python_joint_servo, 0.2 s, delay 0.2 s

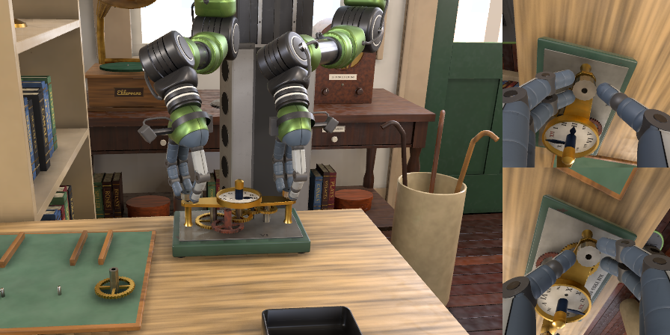R joints 31 -13 108 29 -69 130, 401 -354 98, -2 0 -100, -97 -26 1, 23, tips 0 -20 146, 12 19 147, -12 22 147. L joints -53 17 74 -31 -65 -126, 443 -176 99, -1 0 -100, 99 -10 -2, 22, tips 0 20 145, 12 -20 146, -12 -19 146. Torso joints 817. Base. Camera 1265 -559 441, -89 33 -32, 34 94 2
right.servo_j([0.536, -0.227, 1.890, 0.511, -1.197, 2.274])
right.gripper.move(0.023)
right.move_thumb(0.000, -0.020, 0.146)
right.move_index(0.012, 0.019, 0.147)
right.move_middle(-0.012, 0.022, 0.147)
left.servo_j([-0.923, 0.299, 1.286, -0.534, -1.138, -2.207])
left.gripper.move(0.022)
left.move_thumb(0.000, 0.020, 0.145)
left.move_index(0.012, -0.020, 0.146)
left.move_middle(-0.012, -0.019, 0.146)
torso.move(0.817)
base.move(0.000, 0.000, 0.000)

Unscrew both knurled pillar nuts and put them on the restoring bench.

right.servo_j([0.434, -0.279, 1.932, 0.161, -0.962, 2.889])
right.gripper.move(0.004)
right.move_thumb(0.000, -0.018, 0.146)
right.move_index(0.012, 0.018, 0.146)
right.move_middle(-0.012, 0.013, 0.146)
left.servo_j([-0.863, 0.241, 1.366, -0.215, -0.931, -2.800])
left.gripper.move(0.017)
left.move_thumb(0.000, 0.017, 0.145)
left.move_index(0.012, -0.018, 0.147)
left.move_middle(-0.012, -0.015, 0.147)
